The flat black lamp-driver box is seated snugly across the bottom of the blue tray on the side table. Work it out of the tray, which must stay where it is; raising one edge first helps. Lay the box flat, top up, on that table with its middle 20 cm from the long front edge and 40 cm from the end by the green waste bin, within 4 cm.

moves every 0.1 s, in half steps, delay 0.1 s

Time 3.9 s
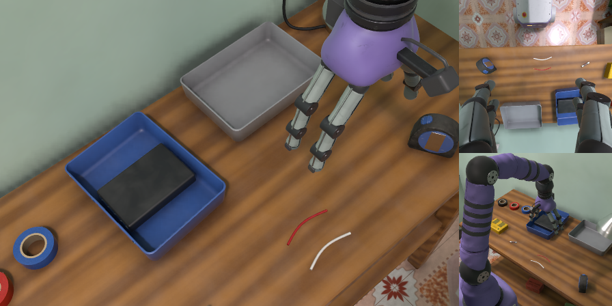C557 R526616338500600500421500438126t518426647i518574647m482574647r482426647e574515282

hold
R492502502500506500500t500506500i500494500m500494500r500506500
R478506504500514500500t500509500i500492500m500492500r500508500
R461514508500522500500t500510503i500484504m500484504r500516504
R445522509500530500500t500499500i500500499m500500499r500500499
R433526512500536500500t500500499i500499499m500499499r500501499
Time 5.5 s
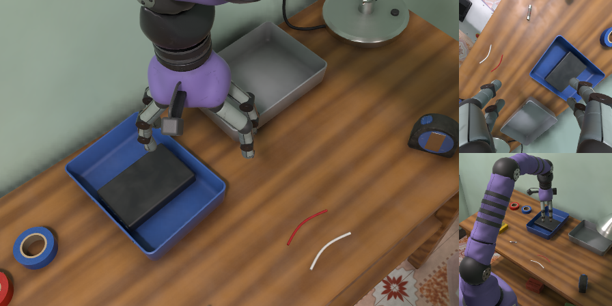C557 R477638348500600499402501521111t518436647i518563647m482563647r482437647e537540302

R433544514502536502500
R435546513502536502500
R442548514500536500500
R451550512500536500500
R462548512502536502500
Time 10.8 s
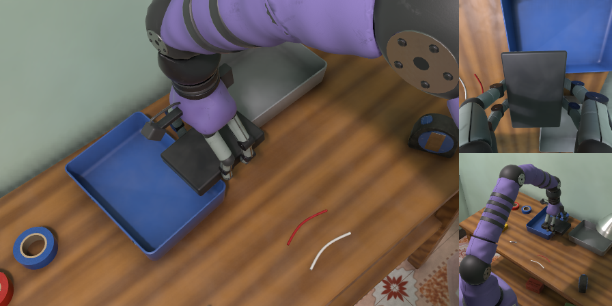C557 R489659361504600503432500573083t518450647i518549648m482549648r482450648e532549308

R601498522495502505500
R600506520496502503500
R598518518496500503500
R583540517
R566560515
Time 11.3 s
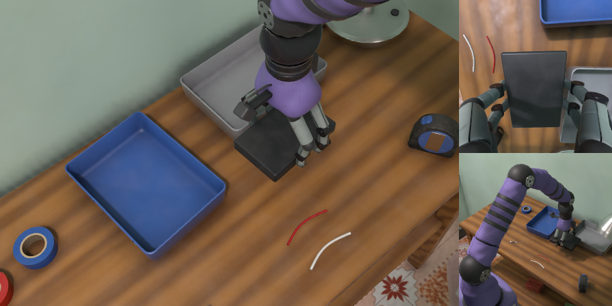C557 R515664366500600500432500573083t518450647i518549648m482549648r482450648e546543315

R539566508
R515558503
R504542499
R502526500
R500512500
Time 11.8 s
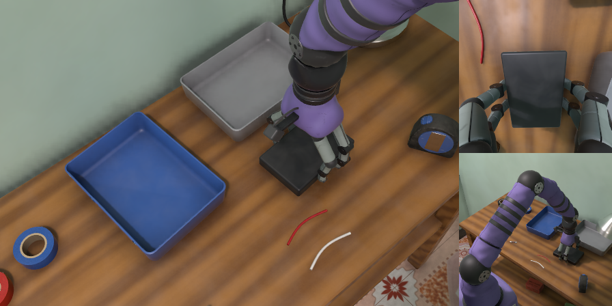C557 R520678367500600500432500573083t518450647i518549648m482549648r482450648e545550322

R500502500
hold
hold
R500498500500500500500
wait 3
R500500500t500521499i500467496m500467496r500534496
Rt500504500i500494500m500494500r500506500
Rt500499500i500501500m500501500r500499500
Rt500499500i500501500m500501500r500499500
Rt500499500i500501500m500501500r500499500
Rt500498500i500502500m500502500r500498500
Rt500498500
hold
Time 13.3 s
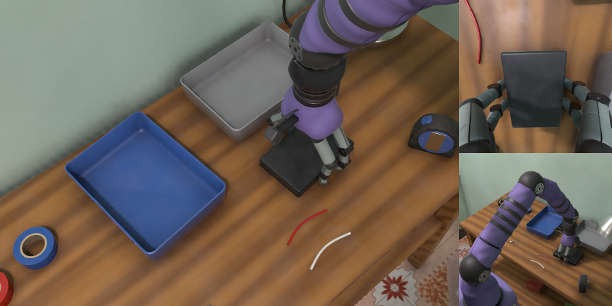C557 R520678367500600500432500573091t518446647i518553648m482553648r482446648e545551322

R500494500t500495500i500506500m500505500r500495500
R500484500t500490500i500512500m500512500r500488500
R502466498t500487499i500517499m500517499r500483499
R502446498t500486500i500515499m500516499r500486499
R503432495t500491500r500492499
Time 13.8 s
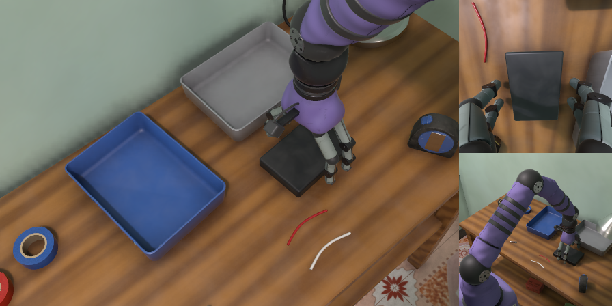C557 R520671367500600500432500573123t518431647i518570647m482570647r482429647e547546319

R505428493t500495500
R505436493r500499500
R505452495500500500500
R503472495
R502488498
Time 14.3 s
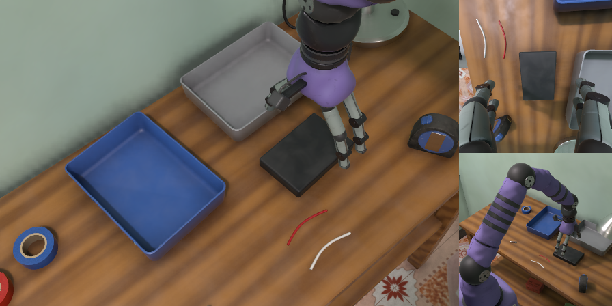C557 R521657366500600500432500573126t518426647i518574647m482574647r482426647e552537312

hold
hold
hold
hold
hold
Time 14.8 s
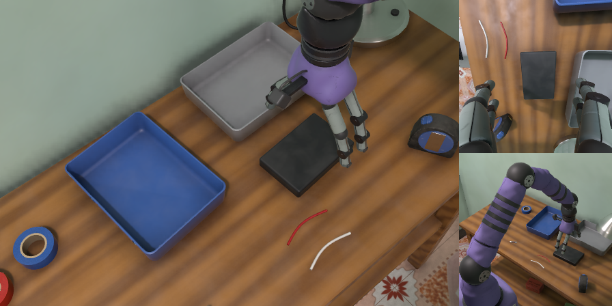C557 R521656366500600500432500573126t518426647i518574647m482574647r482426647e552537312

hold
hold
hold
hold
hold
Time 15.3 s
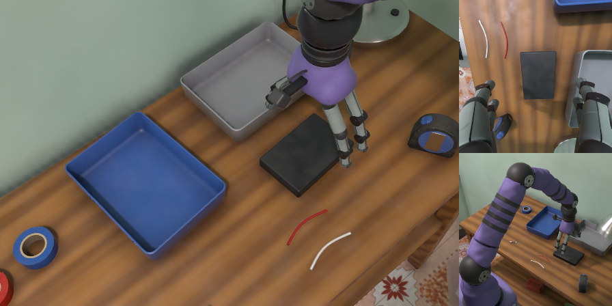C557 R521656366500600500432500573126t518426647i518574647m482574647r482426647e552537312

done
